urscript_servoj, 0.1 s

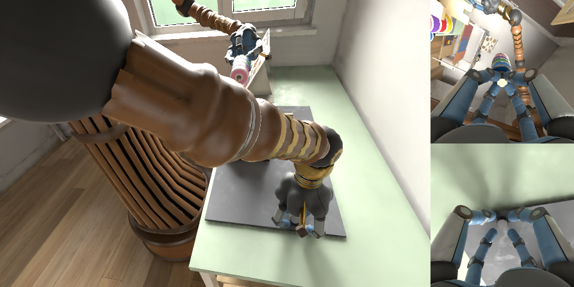R joints 56 70 -128 84 69 -52 -80, 598 -375 31, 0 1 -100, -53 85 1, 43, tips 0 -32 178, 30 0 177, 0 30 177, -29 0 177. L joints -92 -49 56 111 135 -52 153, 440 35 339, -4 -100 -2, 96 -5 26, 16, tips 0 17 178, 17 0 178, 0 -18 178, -18 0 179. Torso joints 542. Base. Camera 470 -690 602, -17 73 -66, 99 13 -11
servoj([0.9817, 1.2146, -2.2357, 1.4721, 1.2023, -0.9094, -1.3895]) # right
rq_move(199) # right
set_thumb([0.000, -0.032, 0.178]) # right
set_index([0.030, 0.000, 0.177]) # right
set_middle([0.000, 0.030, 0.177]) # right
set_ring([-0.029, 0.000, 0.177]) # right
servoj([-1.6132, -0.8517, 0.9698, 1.9295, 2.3573, -0.9076, 2.6753]) # left
rq_move(235) # left
set_thumb([0.000, 0.017, 0.178]) # left
set_index([0.017, 0.000, 0.178]) # left
set_middle([0.000, -0.018, 0.178]) # left
set_ring([-0.018, 0.000, 0.179]) # left
set_torso([0.542])
set_base([0.000, 0.000, 0.0000])

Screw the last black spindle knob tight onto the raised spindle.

servoj([0.9876, 1.2012, -2.2281, 1.4670, 1.1866, -0.9160, -1.3922]) # right
rq_move(198) # right
set_index([0.029, 0.000, 0.178]) # right
set_middle([0.000, 0.030, 0.178]) # right
set_ring([-0.030, 0.000, 0.178]) # right
servoj([-1.6121, -0.8486, 0.9693, 1.9258, 2.3594, -0.9110, 2.6720]) # left
rq_move(253) # left
set_thumb([0.000, 0.001, 0.168]) # left
set_index([-0.007, 0.001, 0.163]) # left
set_middle([0.000, 0.001, 0.167]) # left
set_ring([0.005, 0.002, 0.165]) # left
set_base([0.000, 0.000, -0.0001])
